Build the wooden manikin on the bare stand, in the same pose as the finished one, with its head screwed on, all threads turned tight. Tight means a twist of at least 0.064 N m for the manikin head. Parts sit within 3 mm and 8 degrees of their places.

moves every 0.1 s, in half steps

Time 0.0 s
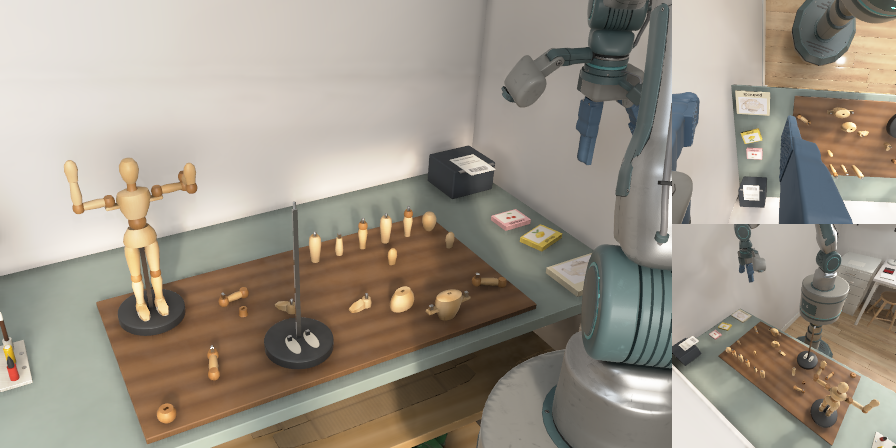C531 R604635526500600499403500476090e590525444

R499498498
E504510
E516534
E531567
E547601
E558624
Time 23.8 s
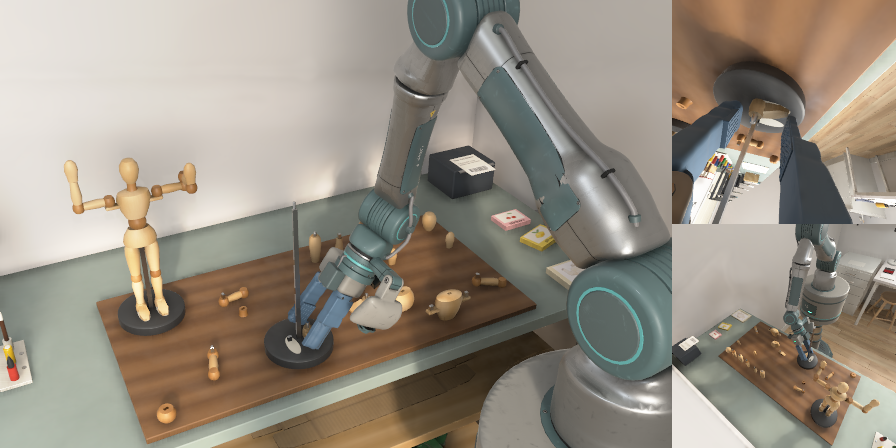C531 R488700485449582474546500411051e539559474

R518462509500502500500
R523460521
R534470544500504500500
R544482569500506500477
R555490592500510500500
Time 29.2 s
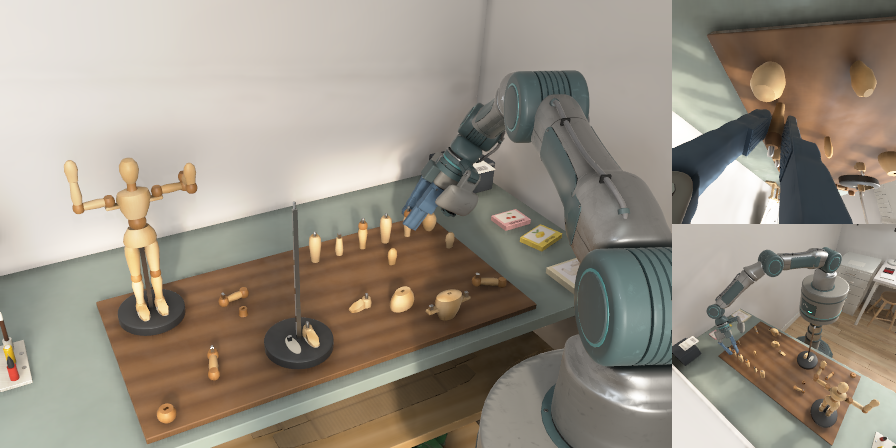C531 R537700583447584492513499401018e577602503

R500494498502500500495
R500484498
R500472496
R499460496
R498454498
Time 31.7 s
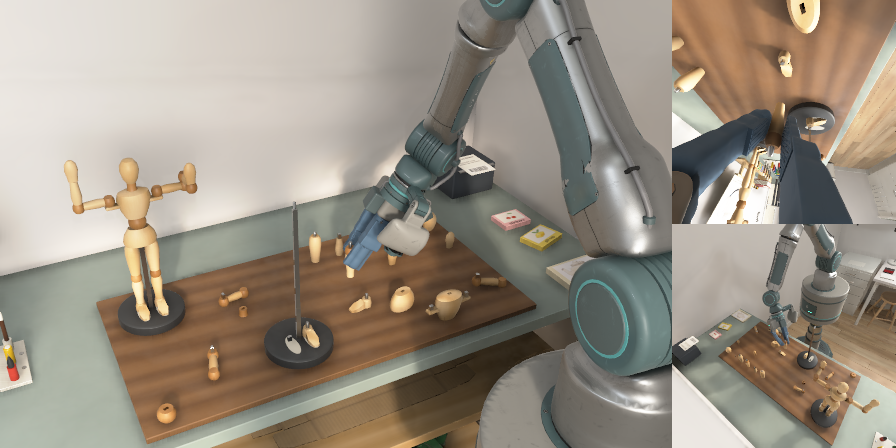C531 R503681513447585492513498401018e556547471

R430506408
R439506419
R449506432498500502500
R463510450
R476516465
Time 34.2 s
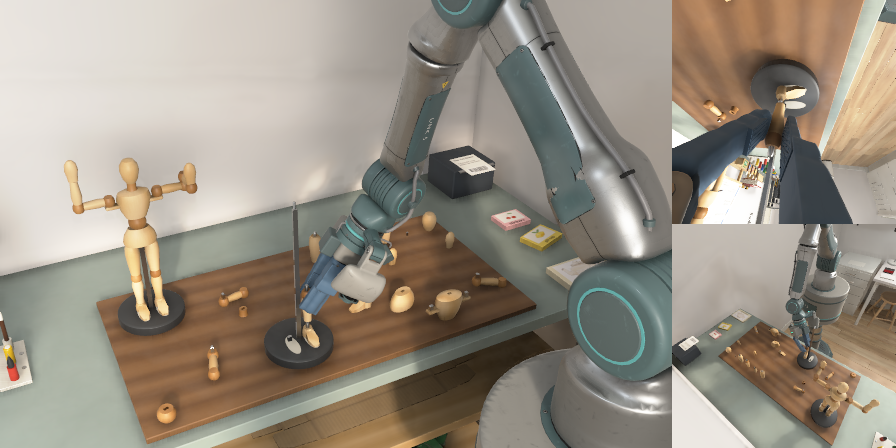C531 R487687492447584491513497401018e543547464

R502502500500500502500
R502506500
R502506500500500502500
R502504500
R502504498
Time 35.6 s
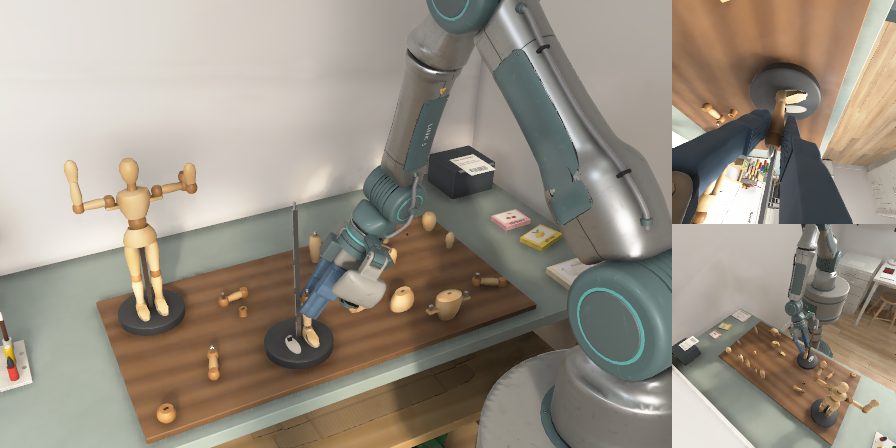C531 R487690493446584491513497401018e542549466

R502510498
R502506498
hold
hold
R502498498500500500510
hold
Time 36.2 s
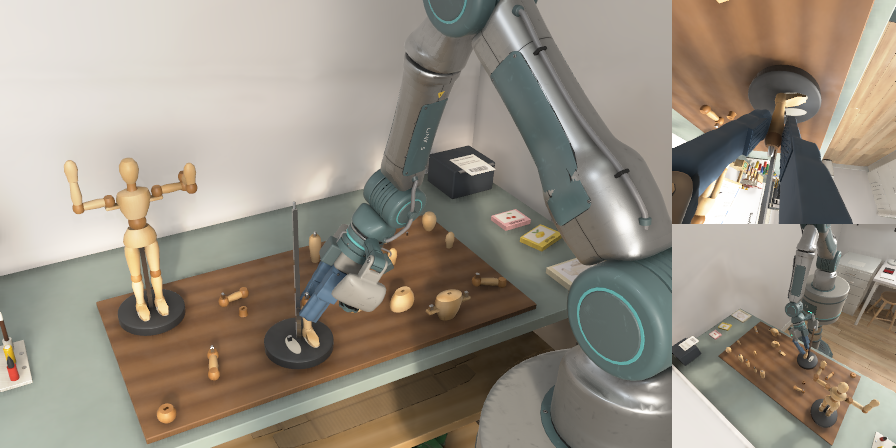C531 R487691493446584491513497401018e542550467

hold
hold
hold
hold
R510488499
R518474498
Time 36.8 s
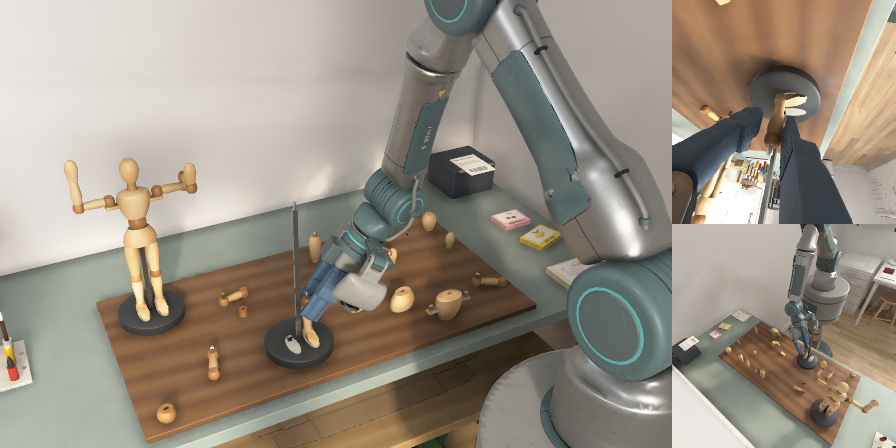C531 R487690493446584491513497401028e542550467

R530456503
R539448510
R543458531502498500500
R543476551502494500504
R543494579502492500500
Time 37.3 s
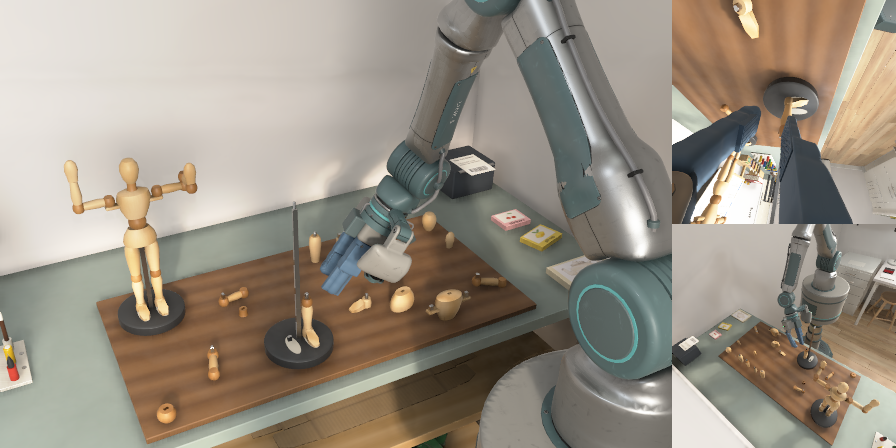C531 R497681500446584490515498401032e551544465

R550504599504490501500
R556510611504488501500
R558510615506488501500
R556510617506488501500
R556510617506490501500
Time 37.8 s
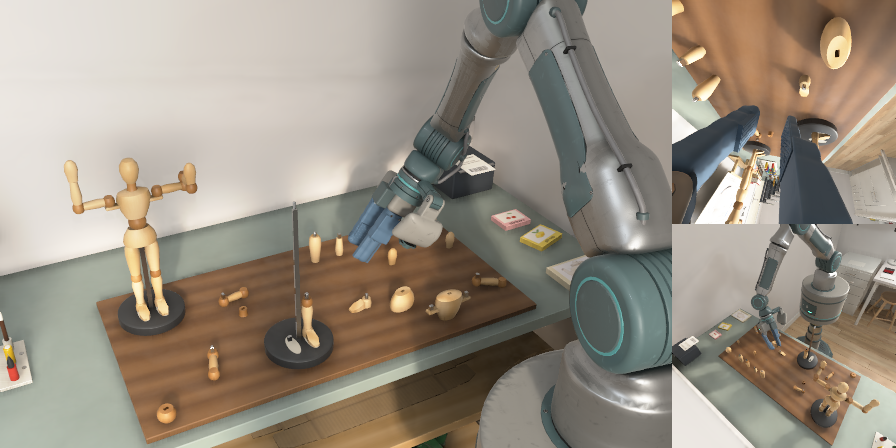C531 R511684530447584487526502403032e560555479

R557510618506490501500
R557510616506490502500
R555510615506488502500
R553510613506488502500
R551508606506490500500
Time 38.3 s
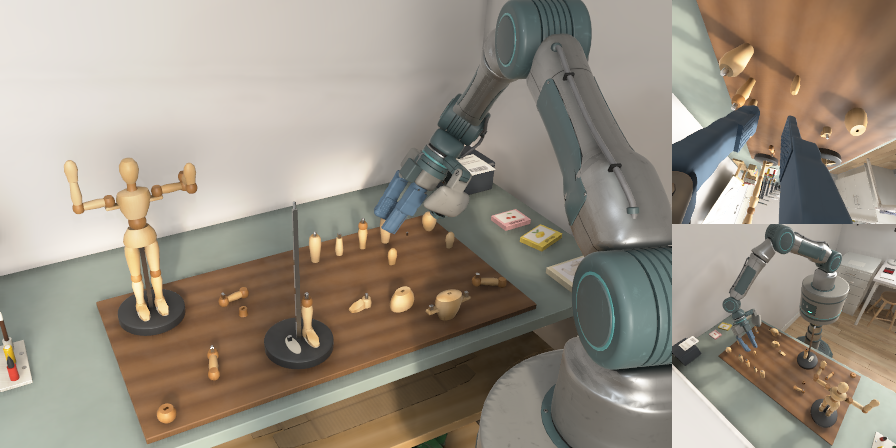C531 R525688559447583484536505407032e569573494

R546506596506492500500
R536506578506494502500
R525510562504494502500
R509518542504496502500
R495524524
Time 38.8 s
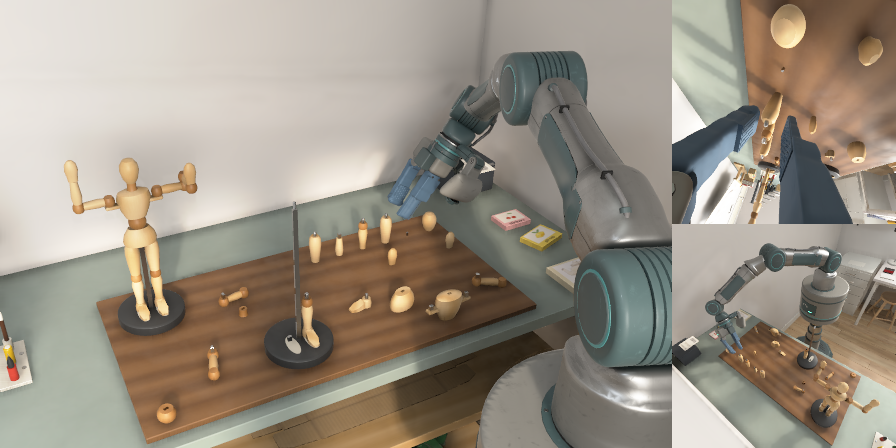C531 R532691577447583483541508409032e574594502

R488524507
R487516498
hold
R497500496
hold
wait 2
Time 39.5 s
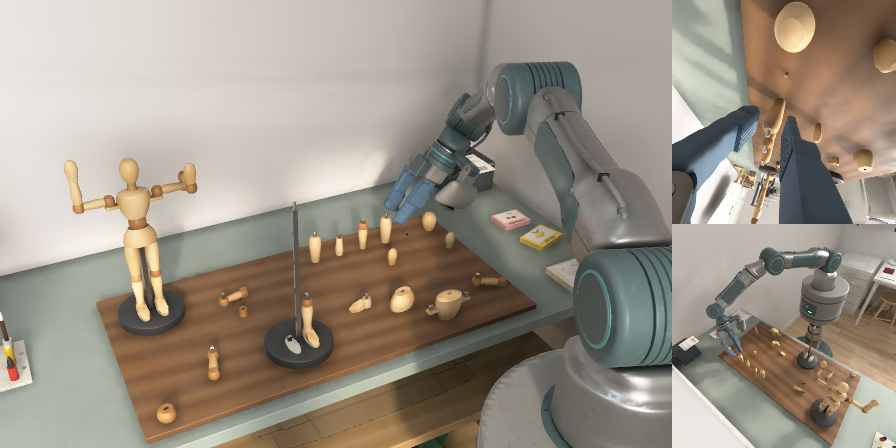C531 R530695577447583484541508409032e573598502

hold
R498496495
hold
R497498496
hold
hold
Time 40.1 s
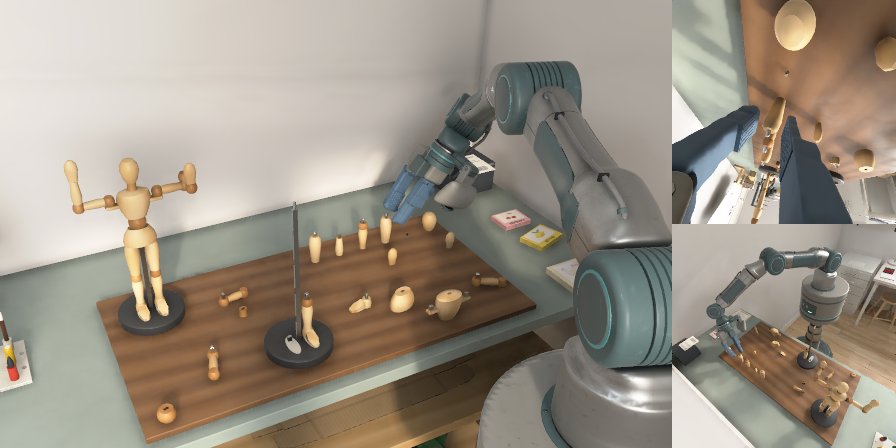C531 R530695577447583484541508409032e573598502

R500496496
hold
hold
hold
R493510496
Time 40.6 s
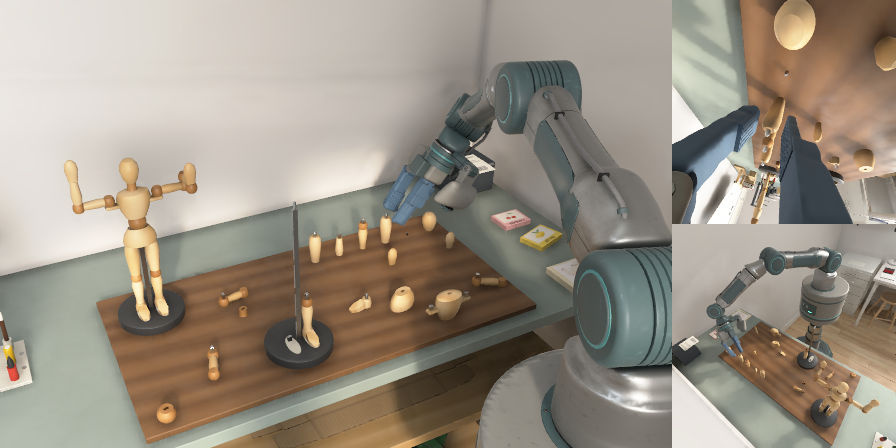C531 R530695577447583484541509409032e573598502

R487522494
R481532493
R479530494
R481524493
R487514496
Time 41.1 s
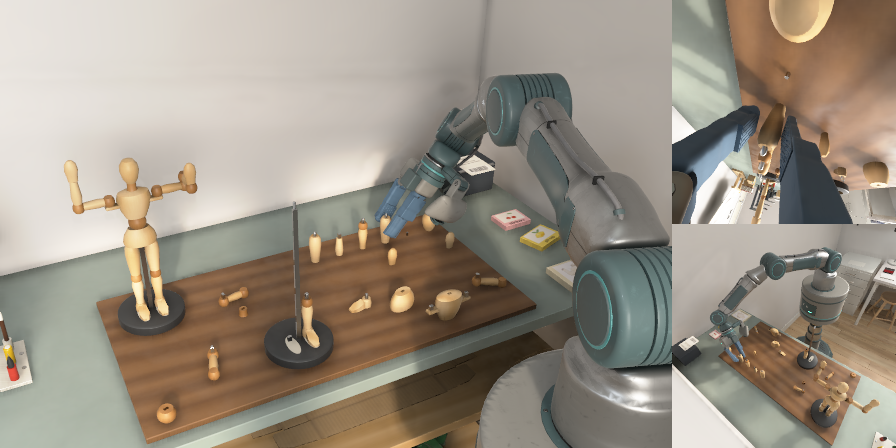C531 R525702576447583484541508409032e571603503

hold
R499500497
hold
R500498496500500500486
hold
hold
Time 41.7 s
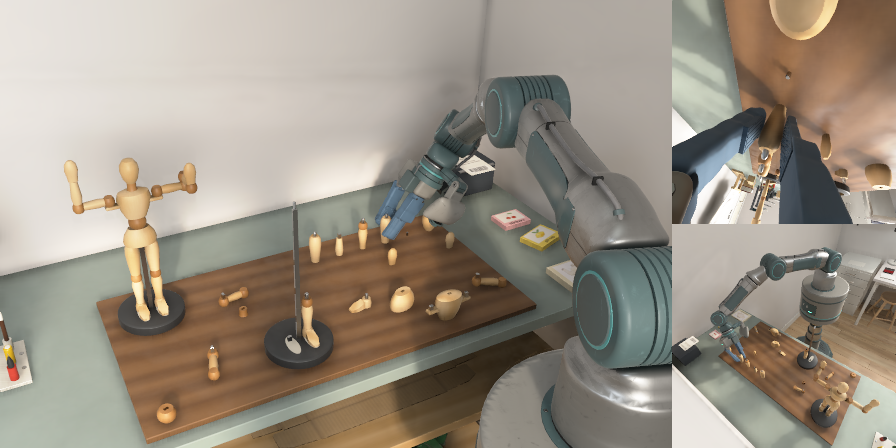C531 R525703576447583484541508409023e570604503

hold
hold
hold
R501490498500500500494
R501478498
R501464498
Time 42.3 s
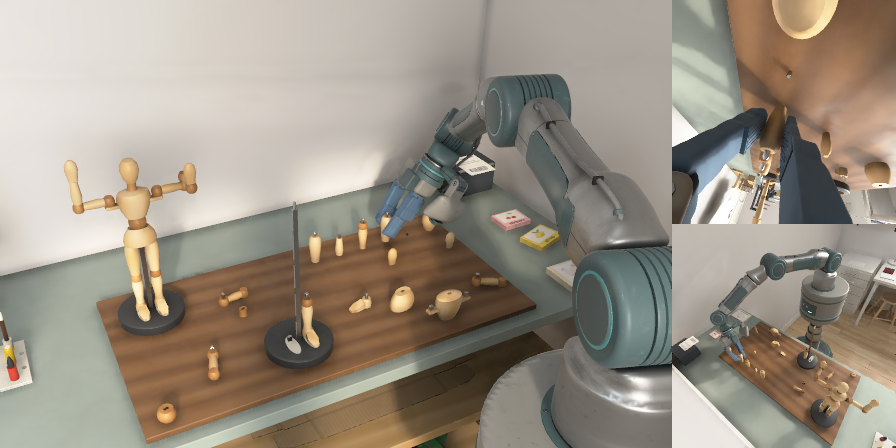C531 R525701576447583484541508409023e570603503

R499454497
R499454497
R500466496
R500480496
hold
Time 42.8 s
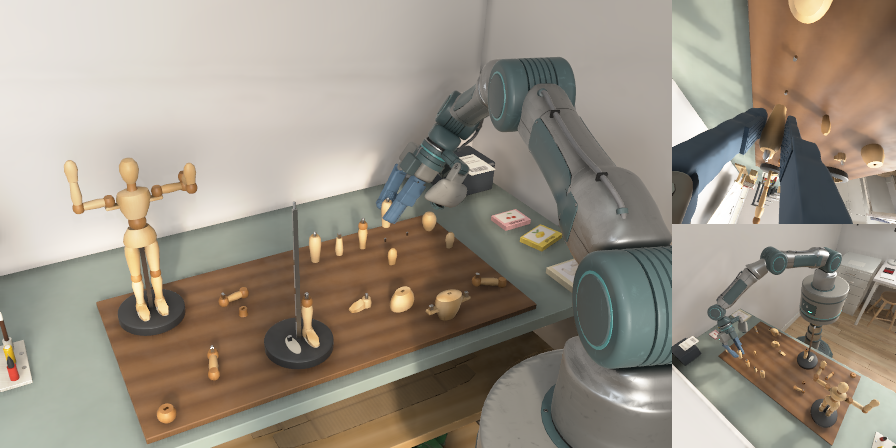C531 R525693576447583484541508409023e570596502

hold
hold
R495492482
R492486462
R485476430501500498500
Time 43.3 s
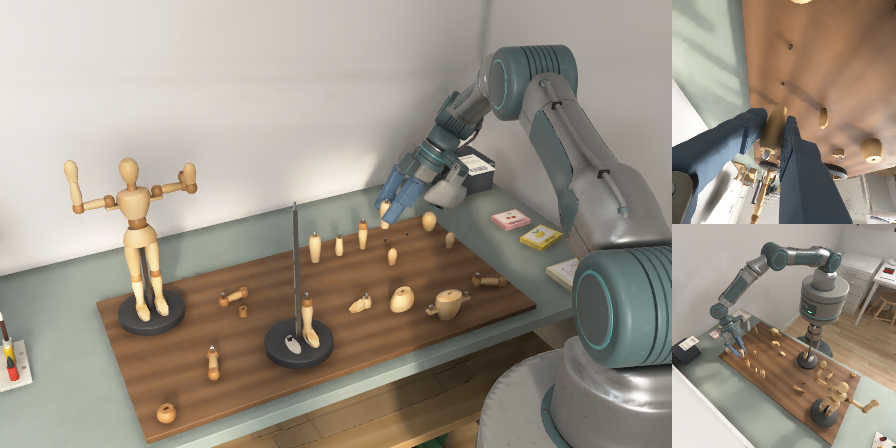C531 R524691572447583484540509409023e570592501

R483468400
R477462379499500497500
R474460371497500496500
R470460370497500496500
R466460368497500496500
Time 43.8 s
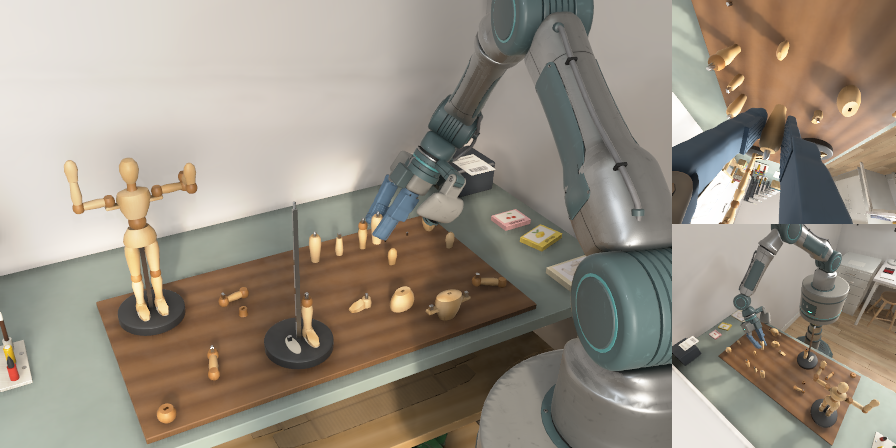C531 R518683541448584485539508408023e566563487

R460462370
R451464373
R440464377
R431466382496498500500
R424470394
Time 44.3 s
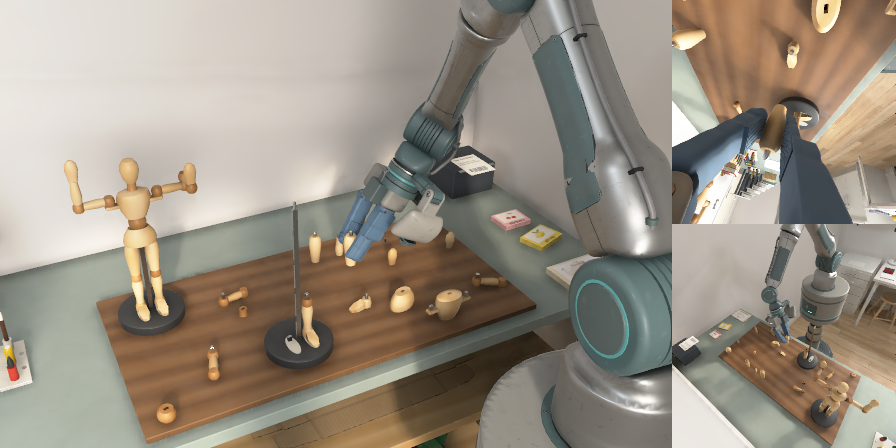C531 R504674510449585484540506408023e558545469

R422474407496498500500
R429478421
R440482435497498503500
R456492451
R471502467
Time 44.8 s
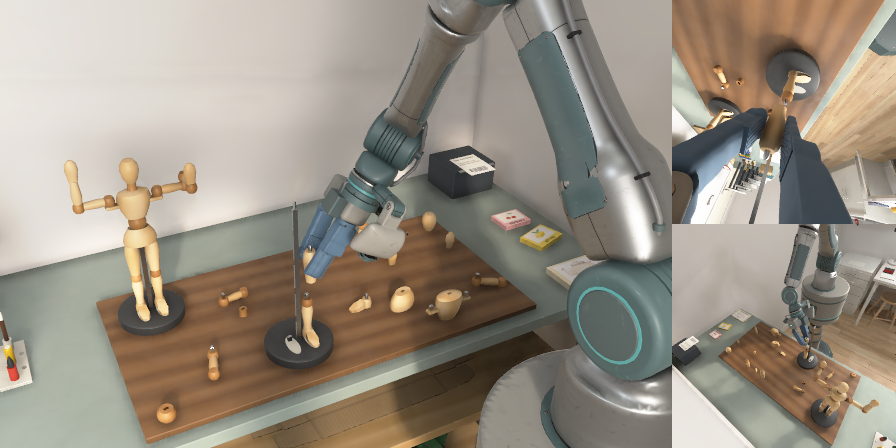C531 R488671493449584482541505409023e550539459

R487512481
R495514491
R500510496
hold
hold
R501498498
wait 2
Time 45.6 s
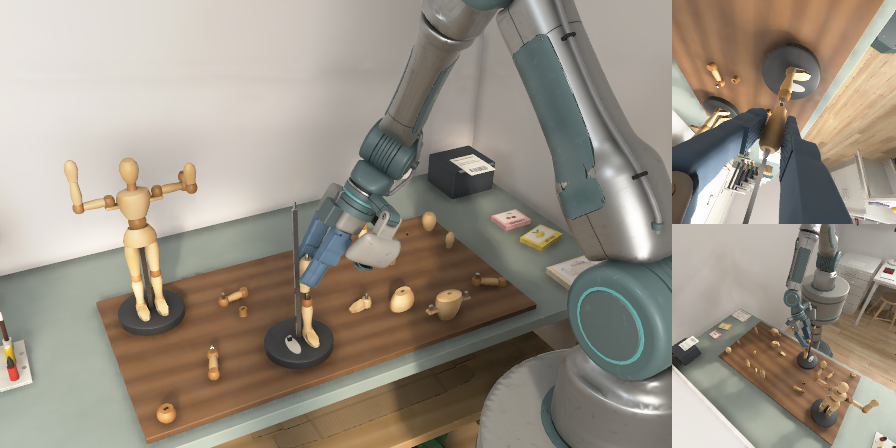C531 R487674492449584482541505409022e548541459

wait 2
R501500498504500495500
R503502499507500490500
R503500499510500489500
R500500500509500491500
R500502500
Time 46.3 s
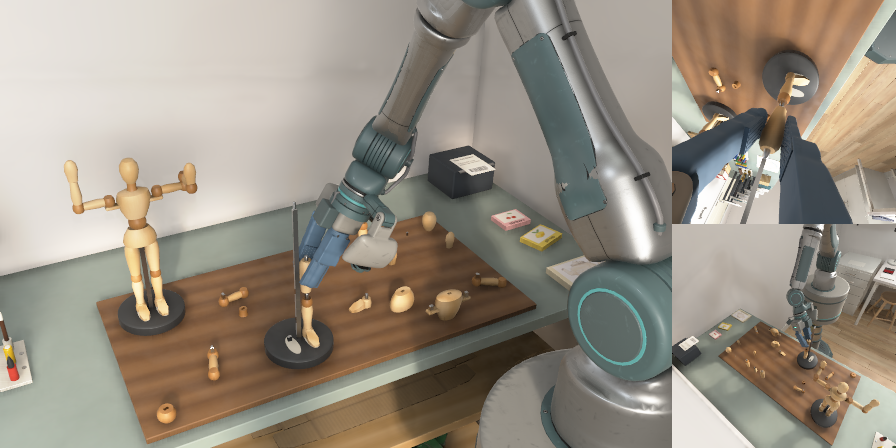C531 R487674492454588486541507409022e547539457

R500506500501498498500
R500508500
R501504498
R502504496
R502504496
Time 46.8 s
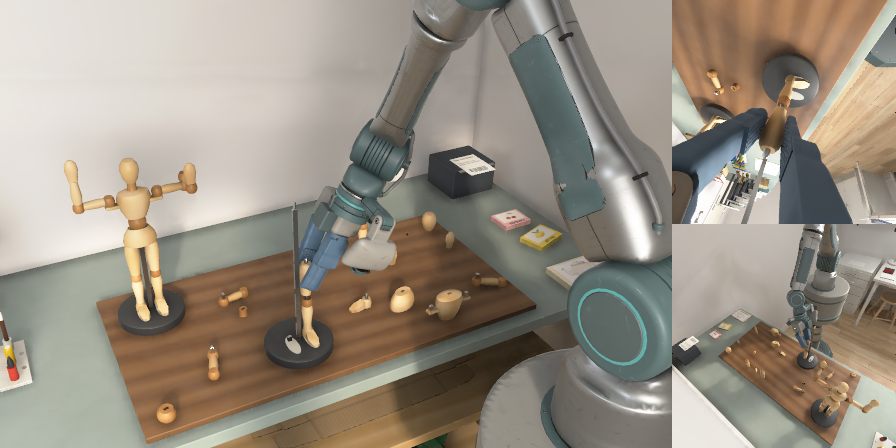C531 R487676492455588486541507409022e546540457

hold
hold
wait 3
R501498498
R501494498
R501492498
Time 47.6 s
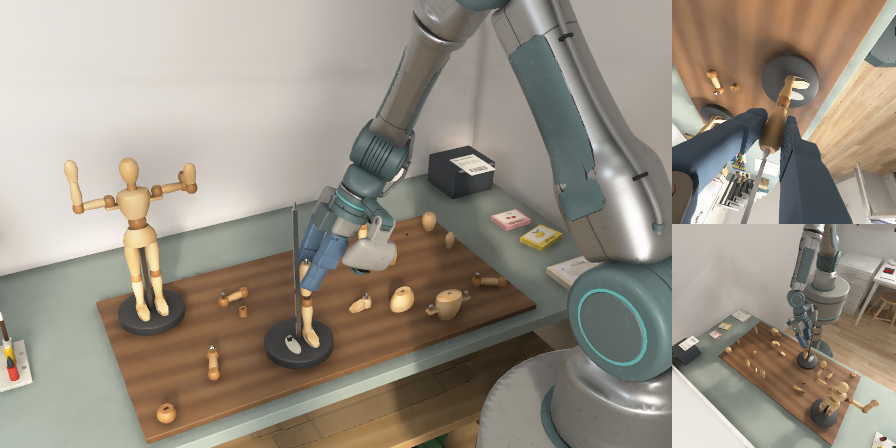C531 R487676492455588486541507409022e546540457

R501490498
hold
hold
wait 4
R501498498501500498500
R501498498504500497500
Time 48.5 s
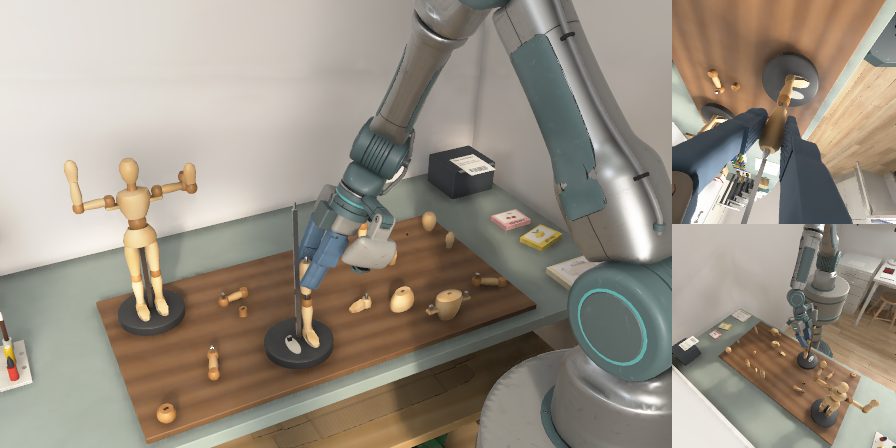C531 R487675492456589486541507409022e546540457

R501502498504500497500
R501504498
R501506498
R501504498
R501502498
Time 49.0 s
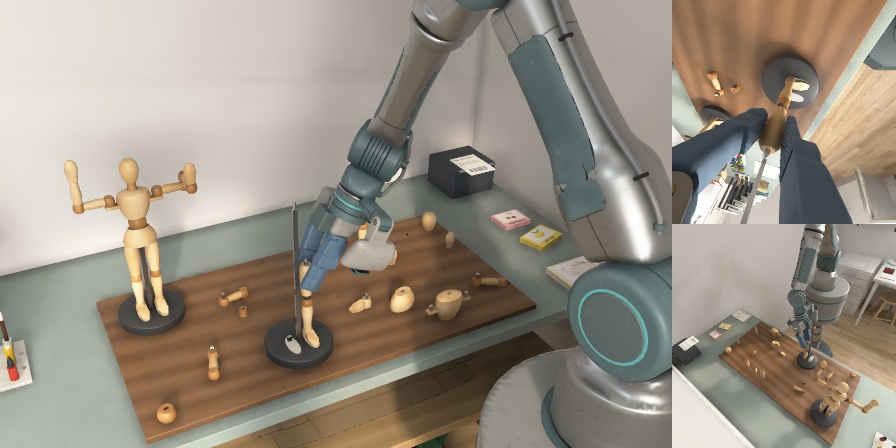C531 R487676492457589488541508409022e545540457

hold
hold
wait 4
R501504498
R501510498501500498500
R501510498
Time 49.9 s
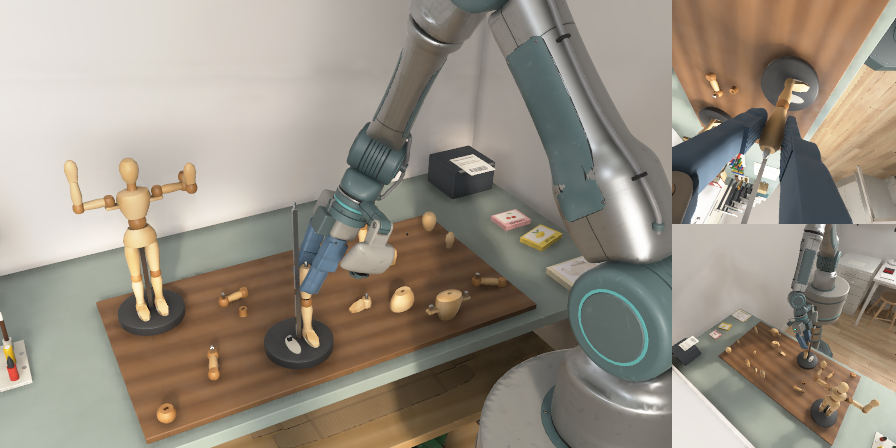C531 R487678492457590488541507409022e545541457

R501506498
hold
hold
hold
R501500498500500500510
R501500498500500500509
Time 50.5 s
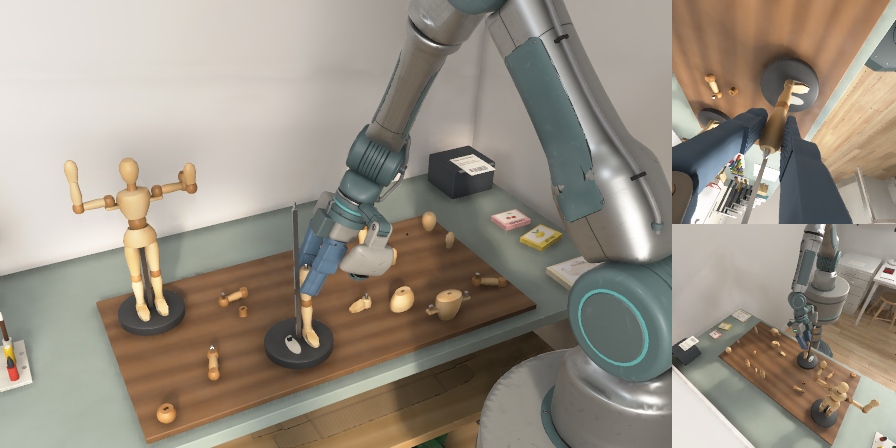C531 R487679492457590488541507409027e544541458

hold
hold
R504496497
hold
hold
hold
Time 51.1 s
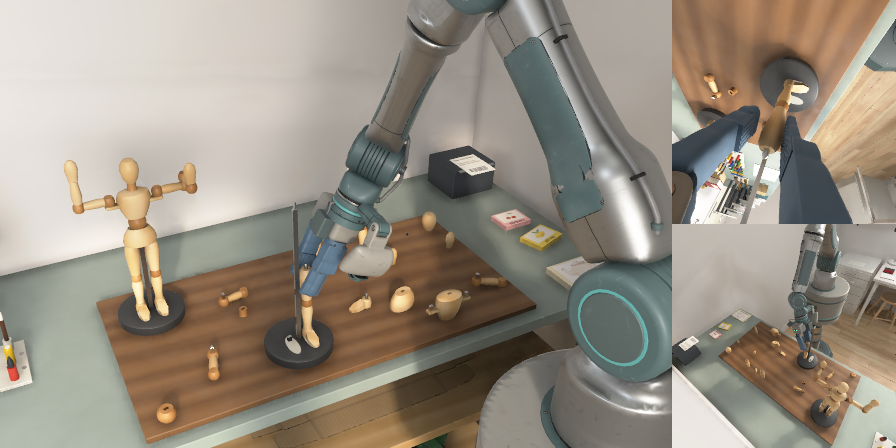C531 R487679492458590488541507409031e544541458

hold
hold
R504498500
hold
R504498500
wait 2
R510484498
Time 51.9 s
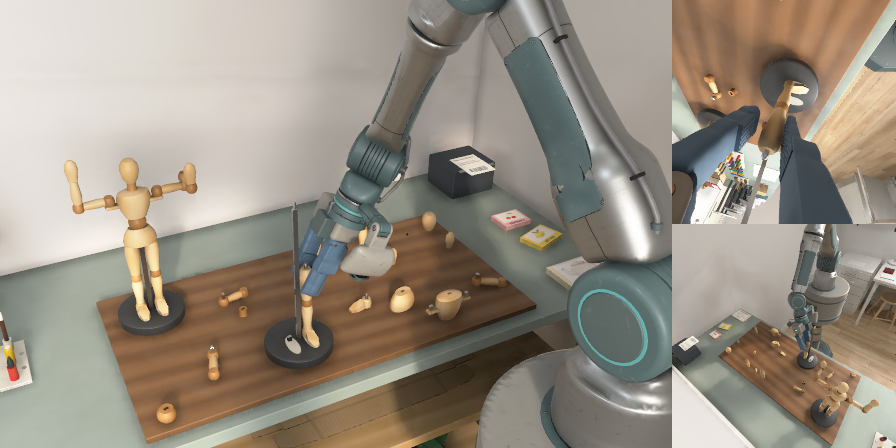C531 R487679493458590488541507409031e544541458

R518468500
R528444507501502498500
R533426514501508494523
R533418524504522482500
R526420534506538472500
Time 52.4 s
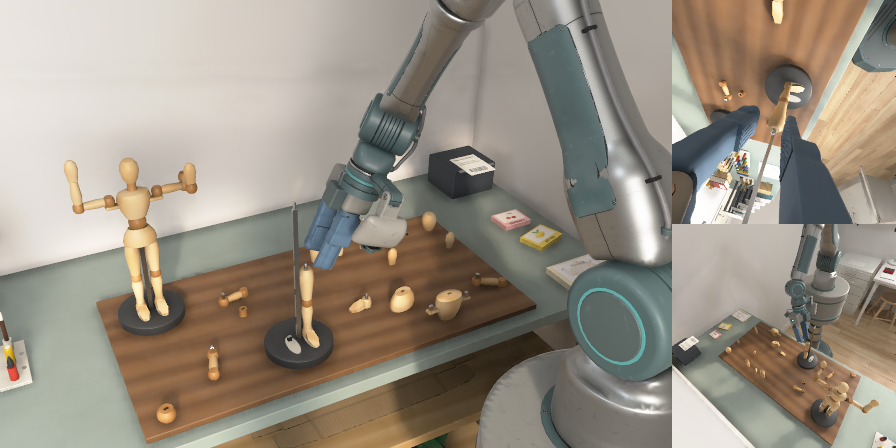C531 R494665495462592492535506407037e552533450

R519428540508546464500
R515436540505548462500
R515442544501550459500
R516448548498554455500
R514460553494558452500
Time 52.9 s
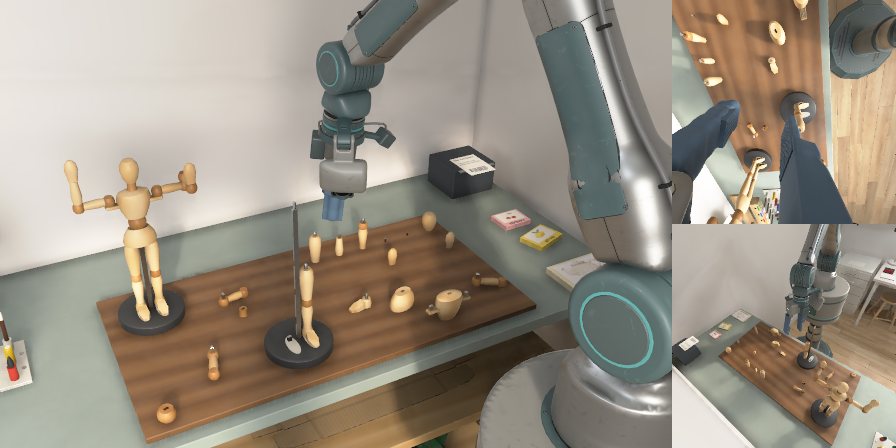C531 R498649507495600504495504400054e550530444

R509480556487558449500
R505504556482558450500
R505532550477556452500
R509562535474552454500
R517594512470550459500
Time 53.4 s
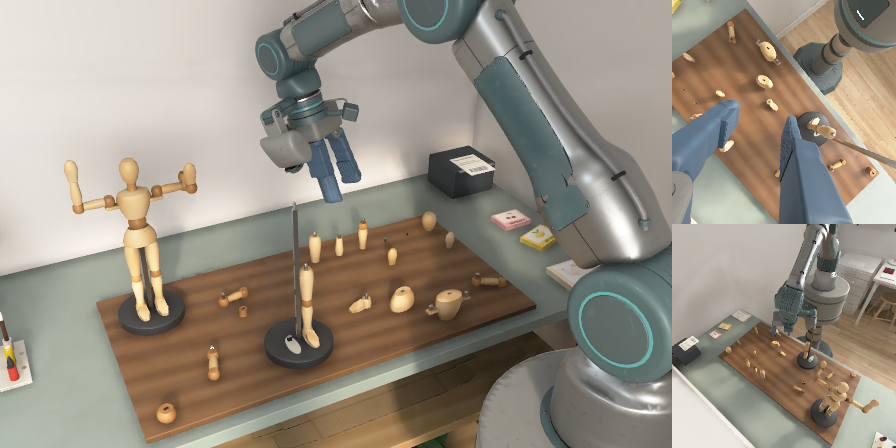C531 R500652520534592481448501415054e533554465

R524616492469548465500
R528626477471542472500
R527620471474534477500
R524606470480528483500
R520590475484522488500
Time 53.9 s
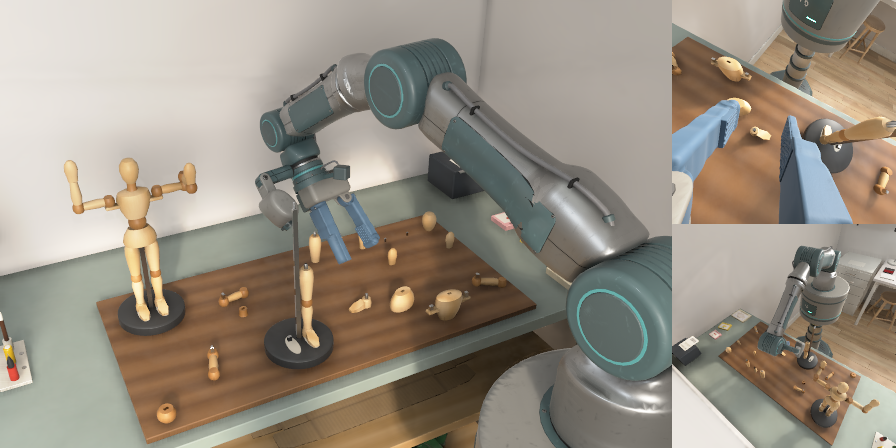C531 R505681516542574448422501437054e526587482

R514574483488516493500
R508558489
R505538496498504499500
R504522498
hold
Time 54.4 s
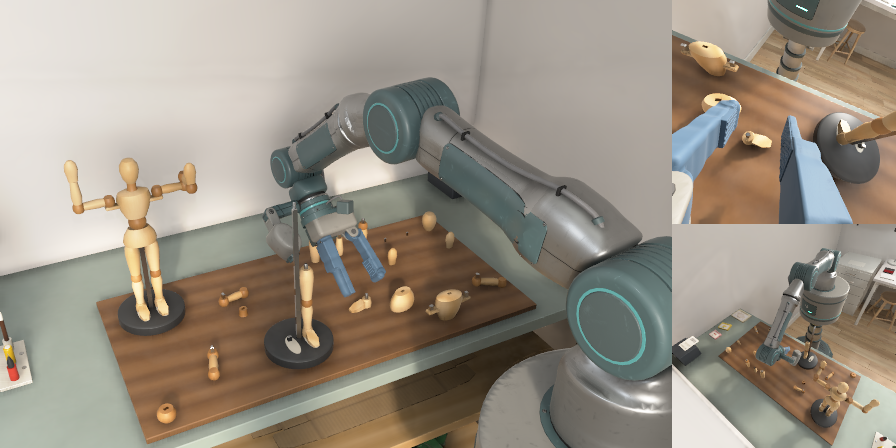C531 R507695514541569440417500444054e526600486

hold
hold
hold
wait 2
R504510501
R508524503
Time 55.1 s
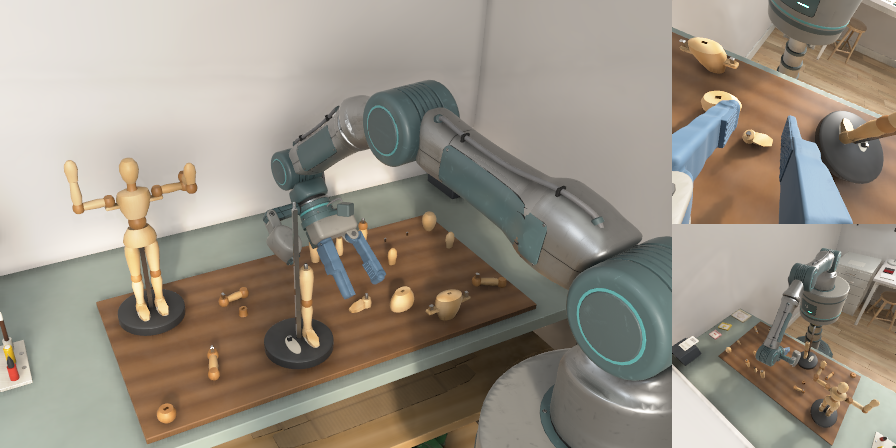C531 R507697515541569441417500444054e526601486

R509536504
R506538502
R506530499
R504518498
R504506498
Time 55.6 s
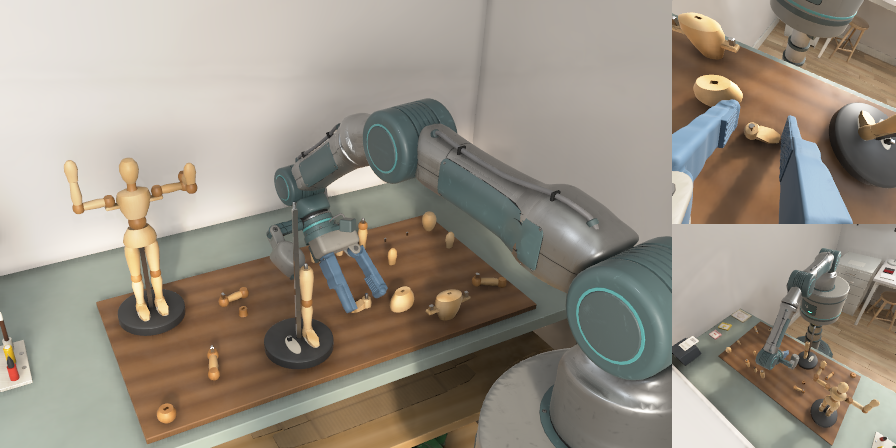C531 R508705515541569440417500444054e526608487

hold
hold
R503498499500500500486
hold
hold
R502496497
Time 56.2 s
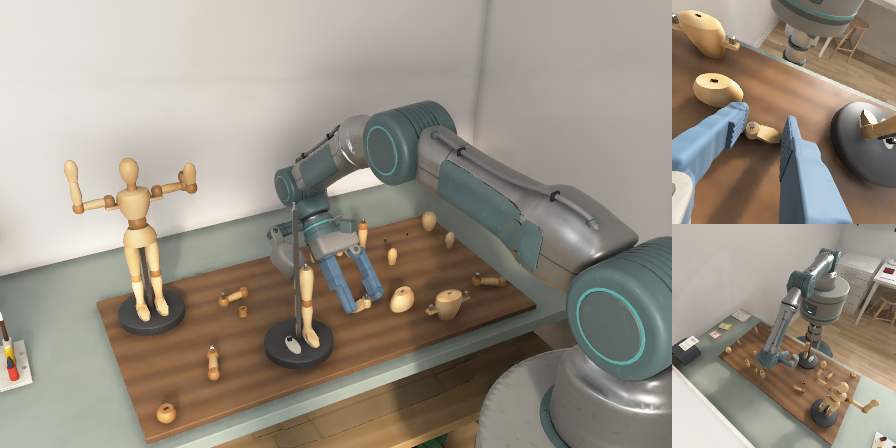C531 R508705516541569440417500444045e526609488

R502494497
R502484497
R502472497
R503458499
R504454498
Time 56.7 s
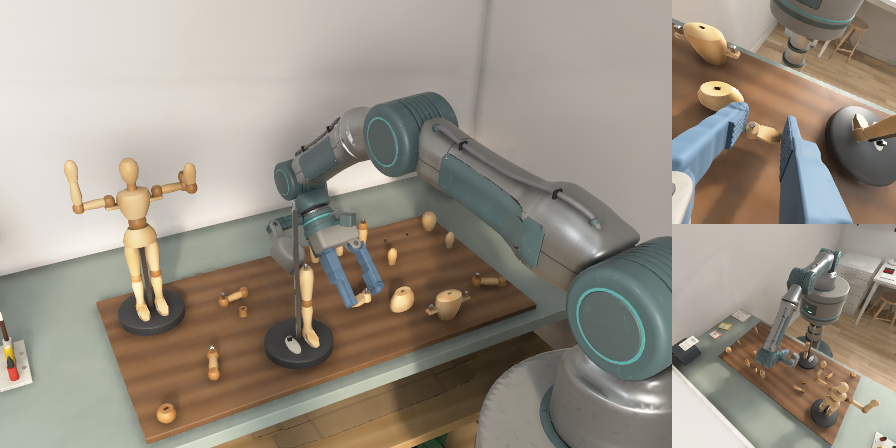C531 R508701515541569441417500444045e526605487

R503460499
R502474497
R501486498
hold
hold
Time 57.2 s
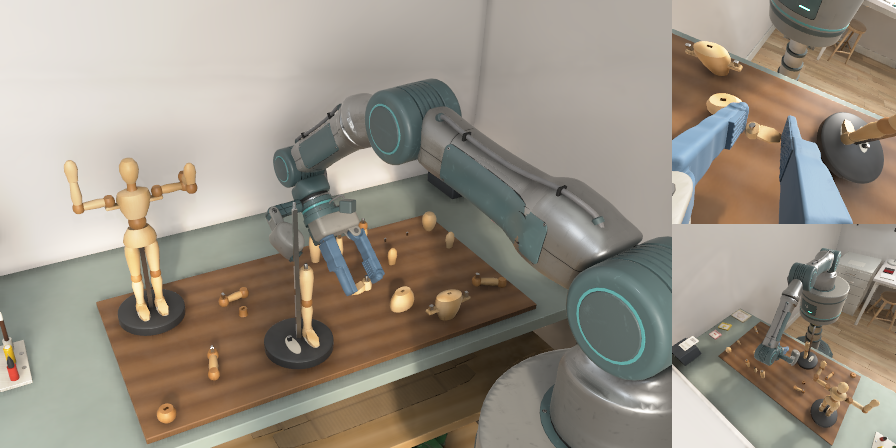C531 R508695515541569440417500444045e527601487

hold
R501482496500496500500
R495464494502492501500
R486430493502484501500
R480402490502476501500
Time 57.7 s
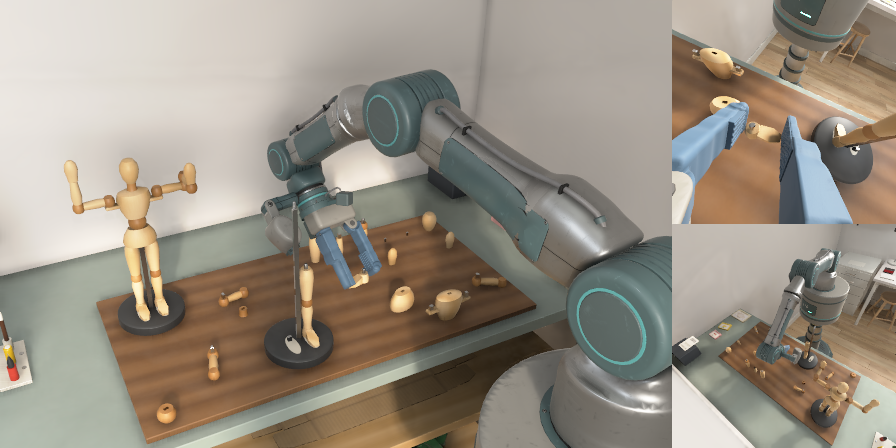C531 R506689515544570443421500439045e525595484

R476378489500470500500
R472368487500466500500
R470366485500464500500
R468368483500462500500
R465372477499456498500
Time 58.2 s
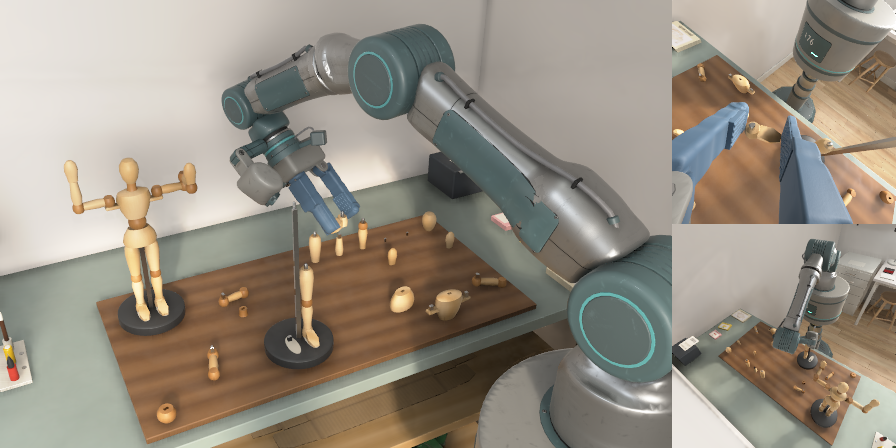C531 R498657512558571459442500419045e520577472

R460376467499450498500
R455384455499444498500
R453394447499438498500
R451414441499436496500
R454436441499436496500
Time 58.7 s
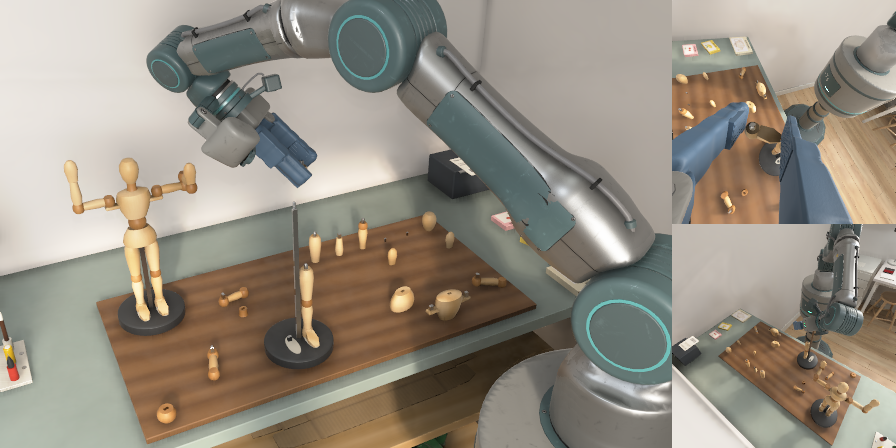C531 R486629501571570492489500401045e515560452

R462468444500442498500
R470500450500448498500
R483540456500458500500
R491576464500464500500
R505606474499474502500
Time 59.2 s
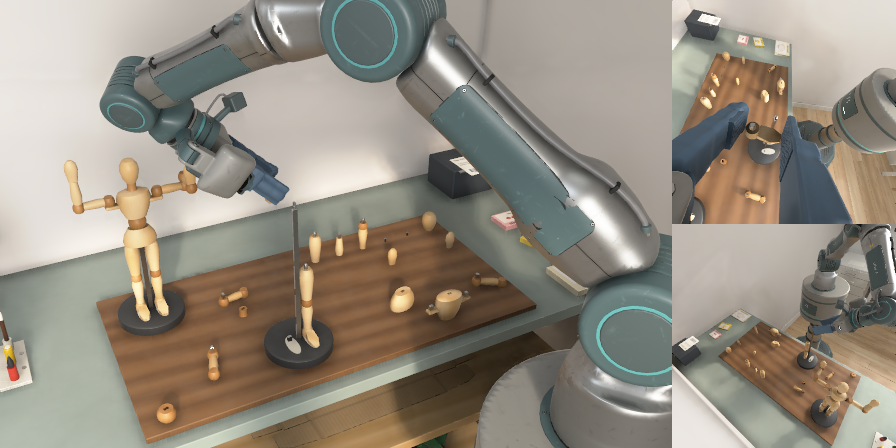C531 R479633489570568523532500405045e513552436

R513626481499482502500
R520634488499490502500
R522634490498492504500
R522632490498492504500
R522628490498492504500
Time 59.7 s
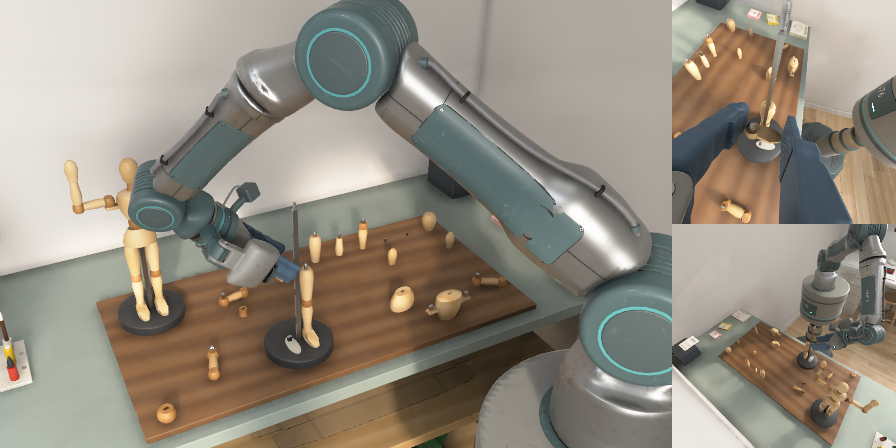C531 R483667486566568531542499409045e505561437

R520618492499494502500
R519604494499496502500
R513584496499496502500
R511564497
R506542497501498503500
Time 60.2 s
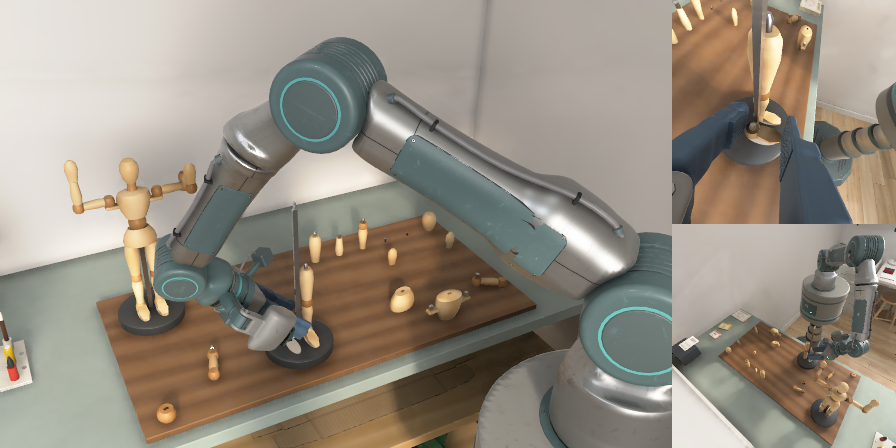C531 R486693485565569533546499411045e498574440

R504524497
R501508498
hold
R503498499
hold
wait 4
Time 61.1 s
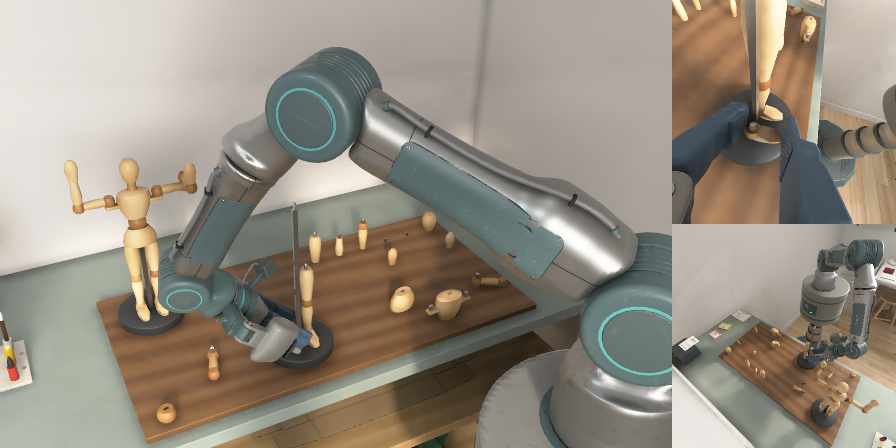C531 R486696485564569533546500411045e498576440

R504496505
R505498507
R506500506
R504504502
R503504499
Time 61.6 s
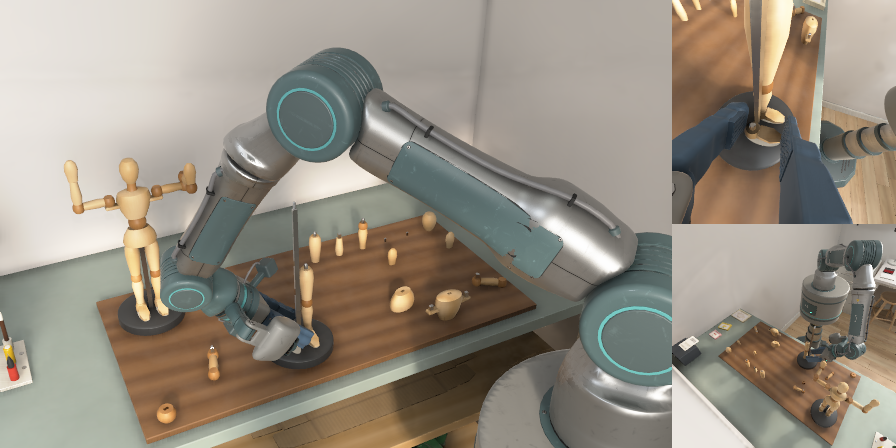C531 R487697486564569533546500411045e498576441

R501504498
R502504496
hold
R503500499
hold
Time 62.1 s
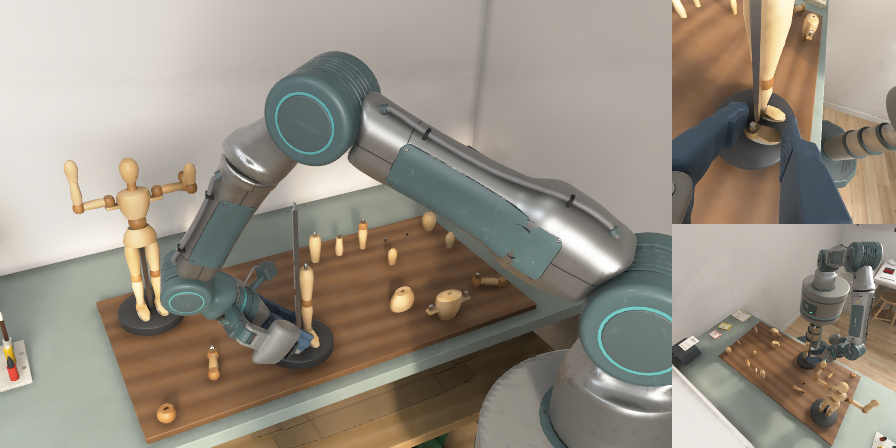C531 R487698486564569533547500412045e497577441

R503498499
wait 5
R503502499502500496500
R503508499503502495500
R503510499
R503506499
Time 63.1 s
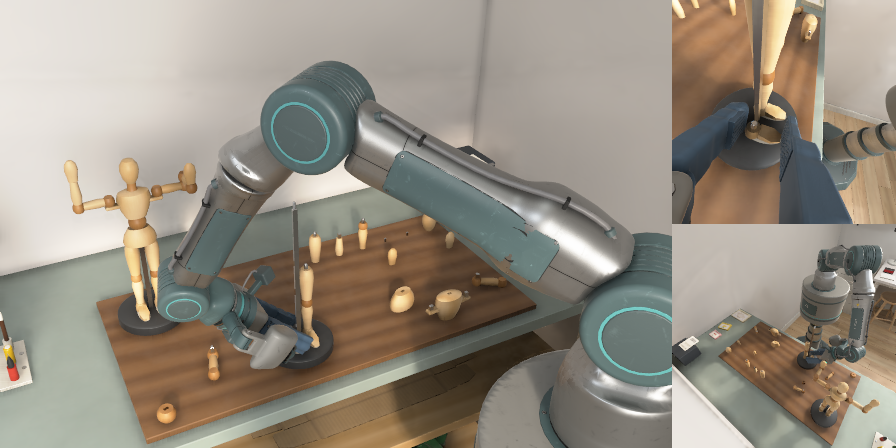C531 R487700486566567534546500411044e496580441

R503502499
hold
hold
R503500499500498500510
R503500499500498500508
R503500499500500500500
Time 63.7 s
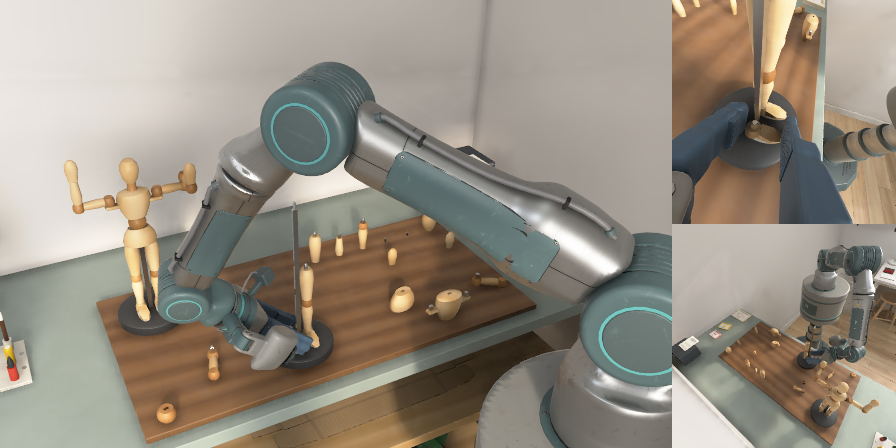C531 R487700486566567534546500411052e496581441

hold
hold
hold
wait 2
R504484497
R504468497
